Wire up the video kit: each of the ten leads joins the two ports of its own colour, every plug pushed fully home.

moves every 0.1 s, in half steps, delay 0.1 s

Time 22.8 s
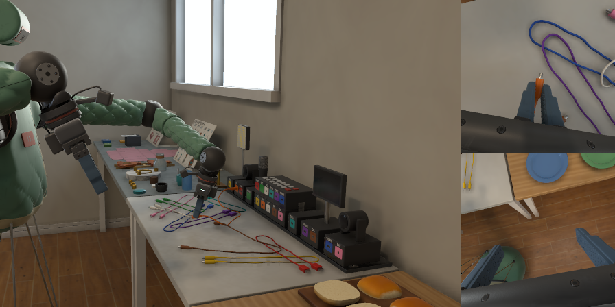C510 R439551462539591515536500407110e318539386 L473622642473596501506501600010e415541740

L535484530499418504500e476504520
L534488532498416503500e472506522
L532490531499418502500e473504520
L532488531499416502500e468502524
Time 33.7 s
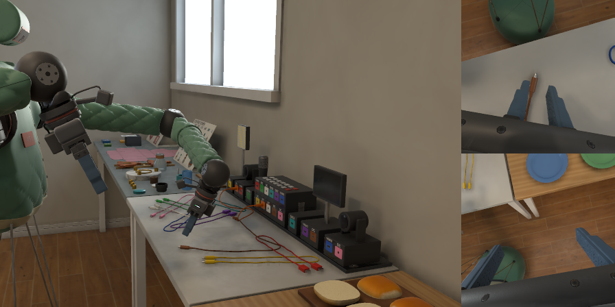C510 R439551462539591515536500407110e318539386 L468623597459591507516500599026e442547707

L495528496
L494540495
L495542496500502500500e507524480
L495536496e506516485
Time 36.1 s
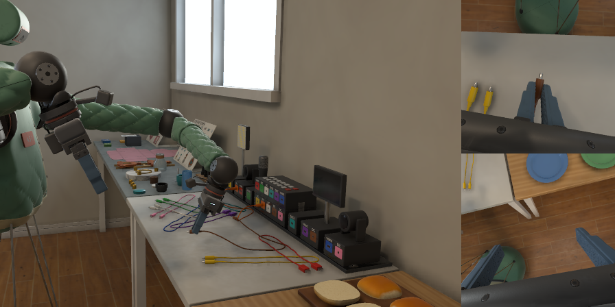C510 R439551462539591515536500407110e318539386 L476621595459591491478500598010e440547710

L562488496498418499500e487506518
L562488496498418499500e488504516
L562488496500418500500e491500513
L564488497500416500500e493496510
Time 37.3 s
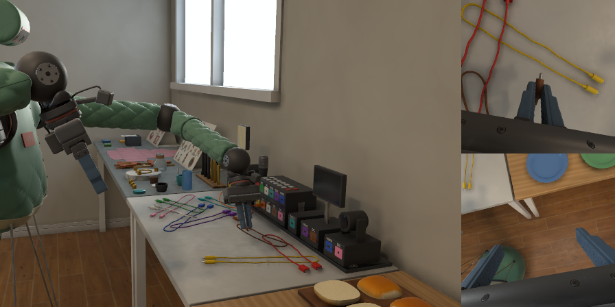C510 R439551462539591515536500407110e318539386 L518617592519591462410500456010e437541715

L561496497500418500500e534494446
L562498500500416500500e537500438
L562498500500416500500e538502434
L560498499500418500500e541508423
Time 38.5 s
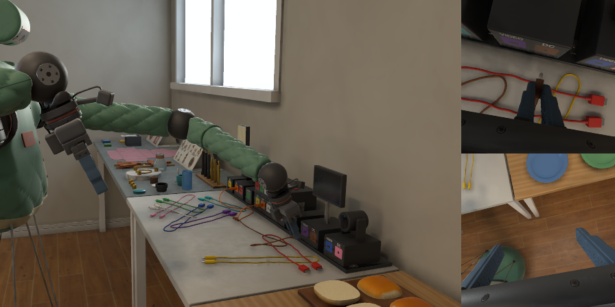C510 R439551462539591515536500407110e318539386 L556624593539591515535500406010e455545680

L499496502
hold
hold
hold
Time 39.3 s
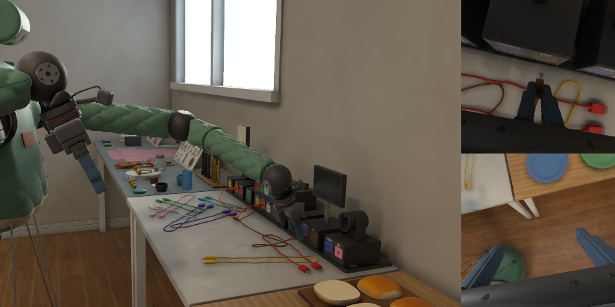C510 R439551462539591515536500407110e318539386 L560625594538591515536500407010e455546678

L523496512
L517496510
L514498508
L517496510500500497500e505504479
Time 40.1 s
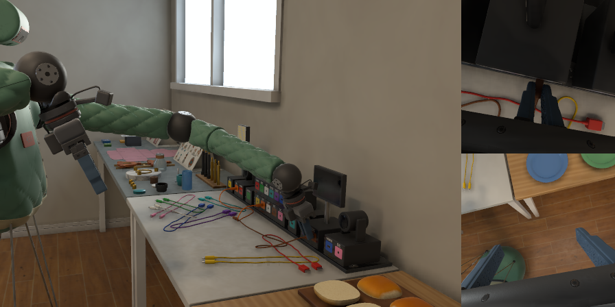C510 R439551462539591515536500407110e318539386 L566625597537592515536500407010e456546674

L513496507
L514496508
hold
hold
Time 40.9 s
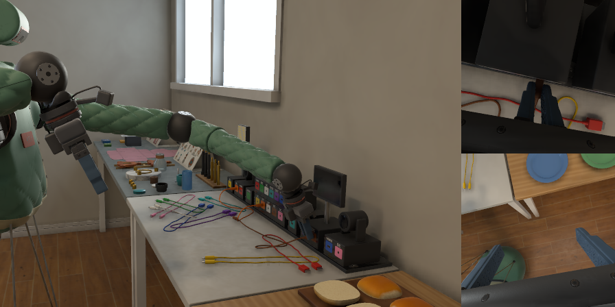C510 R439551462539591515536500407110e319539386 L566625597538592515536500407010e456546675

hold
hold
L497496500500500500516
hold
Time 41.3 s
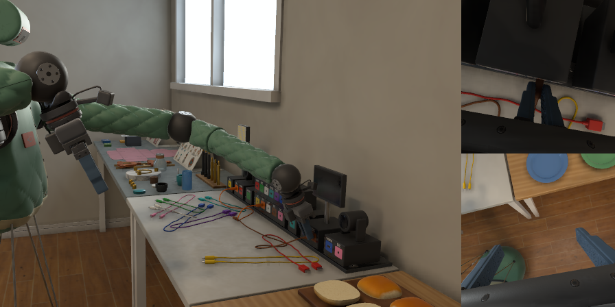C510 R439551462539591515536500407110e318539386 L566625597539591515536500407010e456546675

hold
hold
L493488503
L486474499
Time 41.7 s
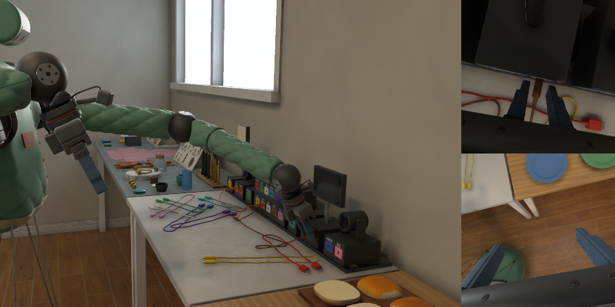C510 R439551462539591515536500407110e318539386 L566625596538591515536500407026e456546675

L473458500500496497500
L455446507501488498500e497472518
L444452533500474500500e493474530
L440472565499456502500e488486541
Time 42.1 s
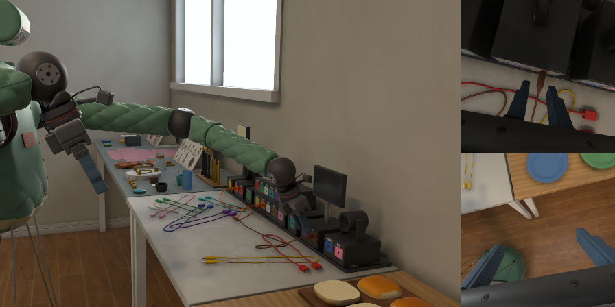C510 R439551462539591515536500407110e318539386 L561618597539591516539500408026e455542679

Re510496497 L440492587499444502500e482502546
L440500597500440500500e480506548
L440498597500440500500e479506546
L437502600500440503500e478512548
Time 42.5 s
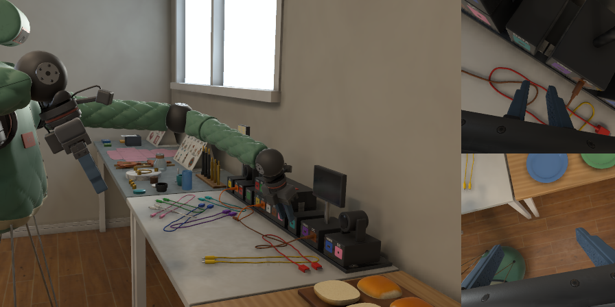C510 R439551462539591515536500407110e318539386 L549614612531591528569499428026e451539692

Re508498499 L438498596500440503500e476512547
L437500598502438501500e473514547
L438498596500440500500e469514549
L438502596500440500500e469516549
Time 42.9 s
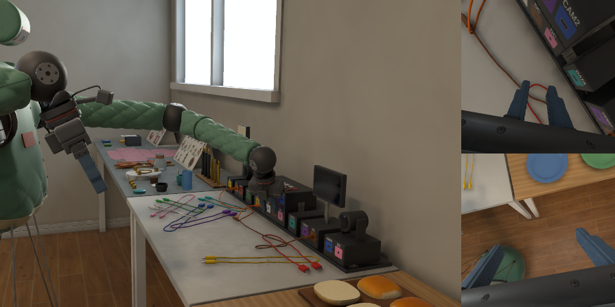C510 R439551462540591515536500407110e318539386 L536614633515591539593499464026e444540704

L439498599500438500500e465516551
L438500596502438501500e462516552
L440498597500440503500e460514552
L438500596500440503500e457516553
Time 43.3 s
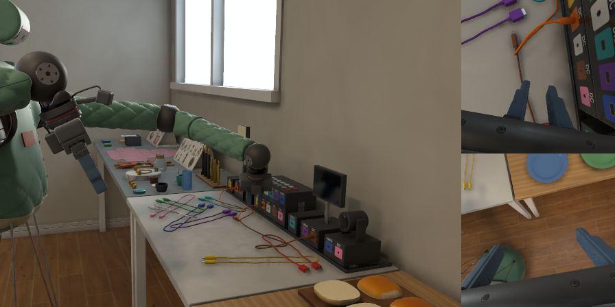C510 R439551462539591515536500407110e318539386 L524615653498591542600499508026e436543717

L443504589500444500500e456516550
L447518580500450500500e460522542
L462530556500464500500e471526526
L483534527e492524504
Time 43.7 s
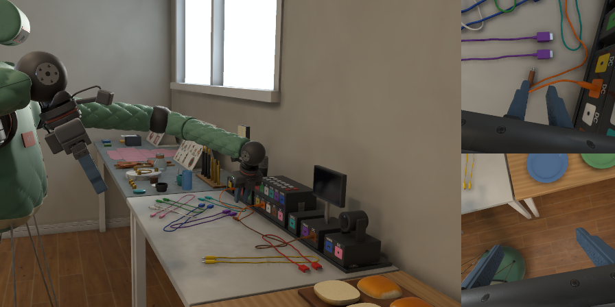C510 R439551462540591515536500407110e318539386 L512617671481591537588500547026e425546730

L495528506500496500500e507518490
L498514499
L498500499500500500500
hold
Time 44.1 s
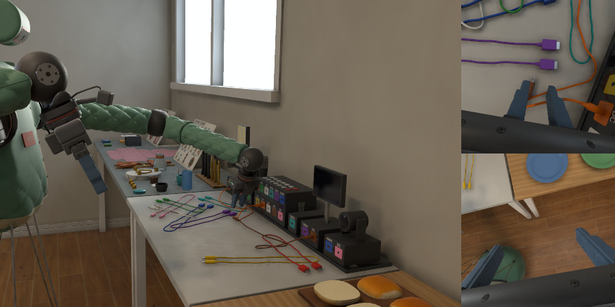C510 R439551462539591515536500407110e318539386 L510623675478591535584500554026e423549731

hold
hold
L493512507500508500500
L485526511500516500500
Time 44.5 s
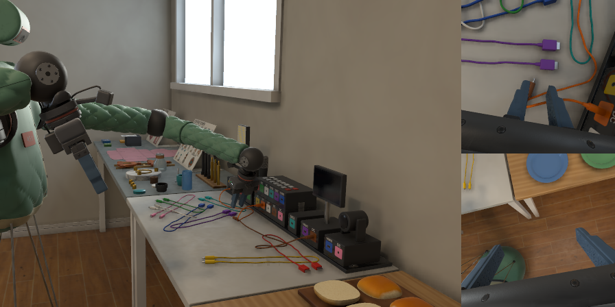C510 R439551462539591515536500407110e318539386 L510623675478591535584500554026e423549731

L481538513500520500500
L483542513500518500500
L490538507500512500500
L496530502
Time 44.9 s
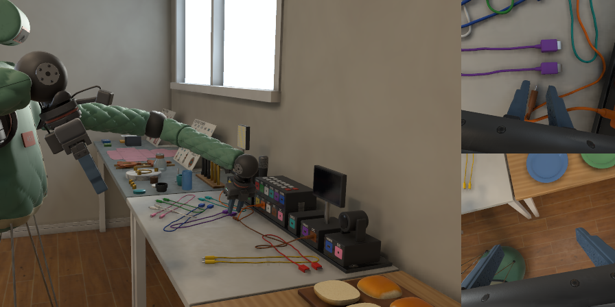C510 R439551462539591515536500407110e318539386 L507630677482591538591500542026e420552733

L497514500
hold
hold
hold
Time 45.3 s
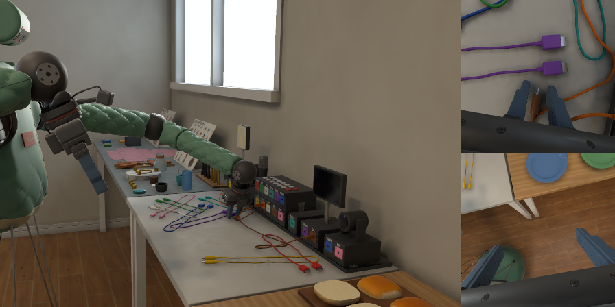C510 R439551462539591515536500407110e318539386 L506635677483591539591500540026e420554733

hold
L504498491e516498485
L508498481
L509496477
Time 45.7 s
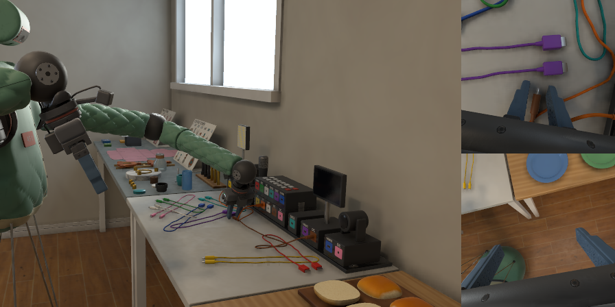C510 R439551462539591515536500407110e318539386 L507635676483591538591500540026e421553732

L507496480
L505496486
hold
hold
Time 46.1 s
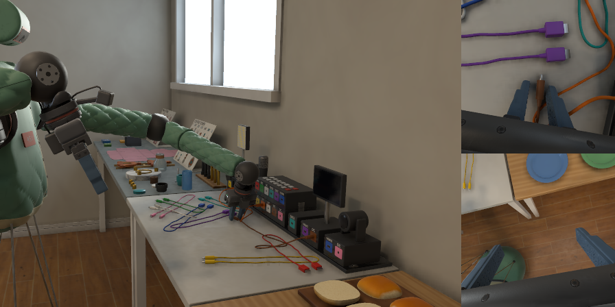C510 R439551462539591515536500407110e318539386 L509635672483591539591500540026e424554729

L498498503500500500474
hold
hold
hold
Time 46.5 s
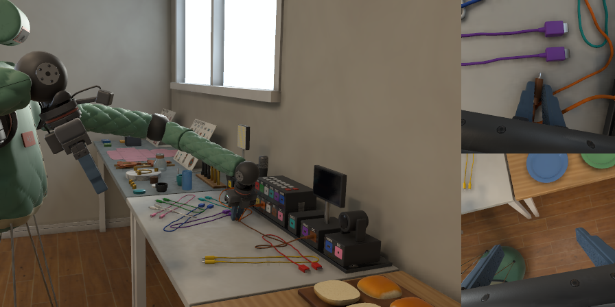C510 R439551462539591515536500407110e318539386 L509635672483591539591500541011e424554729

hold
hold
L497480500
L500460500500504500500
L506440495500522500500e508468499
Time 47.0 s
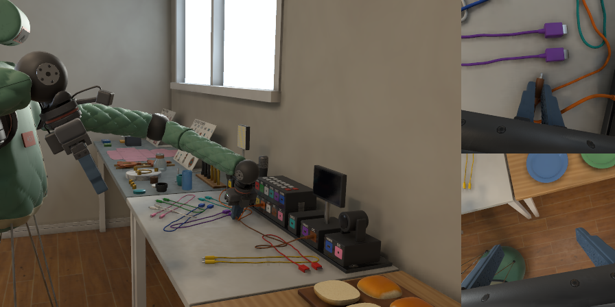C510 R439551462539591515536500407110e318539386 L509632672483591539592500540011e424553730

L515432486502542501500e514454495
L522442479503562500500
L526458474503576500500
L528472476503582500500e507470497
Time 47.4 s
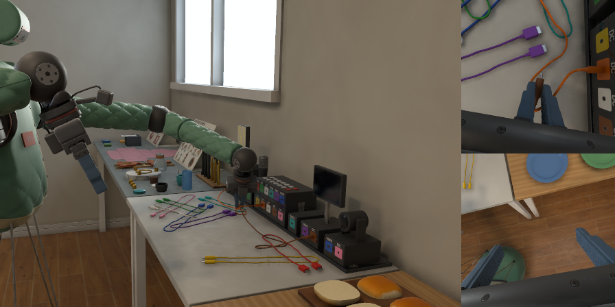C510 R439551462539591515536500407110e318539386 L513621669497590544600500507011e425545730

L529478474503584500500e500472503
L530486472503582500500e495480506
L528492471501580498500e495482506
L530496472502584497500
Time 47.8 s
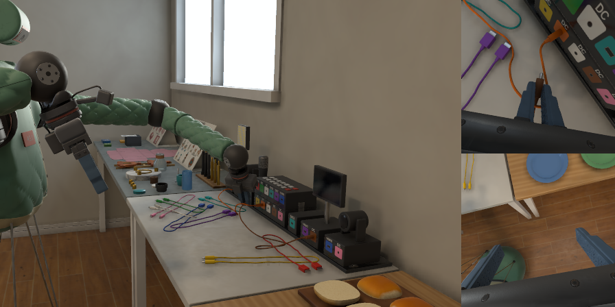C510 R439551462539591515536500407110e318539386 L519617663523589540586501449011e424539732

L530502472501582496500
L535516479500572497500e493504507
L541530485500558497500
L538532495498536499500
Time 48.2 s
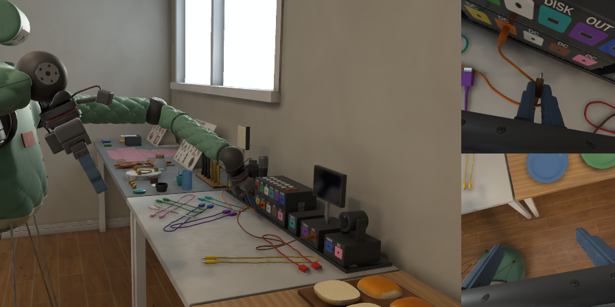C510 R439551462539591515536500407110e318539386 L527620658542588523546501411011e421537735

L528528503
L515514503
hold
hold
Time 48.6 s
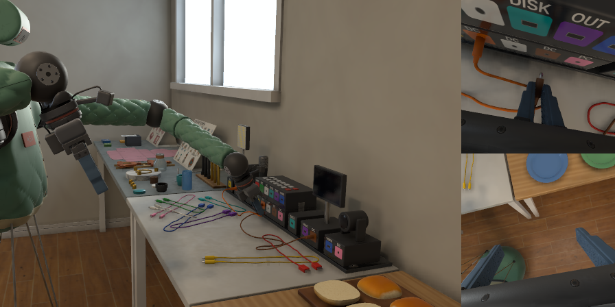C510 R439551462539591515536500407110e318539386 L532625659544588518537501407011e422540734

hold
hold
L510500503
L524500508496500502500
L530498509
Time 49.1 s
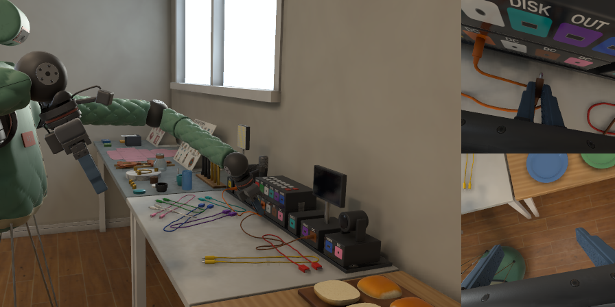C510 R439551462539591515536500407110e318539386 L533625659545588518537501407011e422540734

L530496509496498502500
L523496509e518500481
L517496507
L509496504
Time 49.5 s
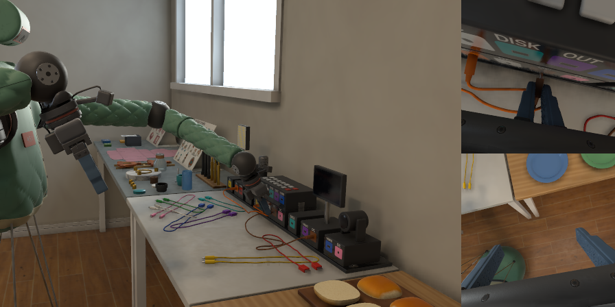C510 R439551462539591515536500407110e318539386 L539625661543589517536500407011e424540732

hold
hold
hold
hold
L508498503
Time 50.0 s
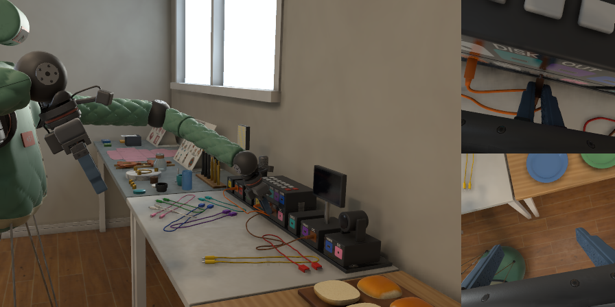C510 R439551462539591515536500407110e318539386 L540625661543589516536500407011e424540731

L509498504
hold
hold
hold
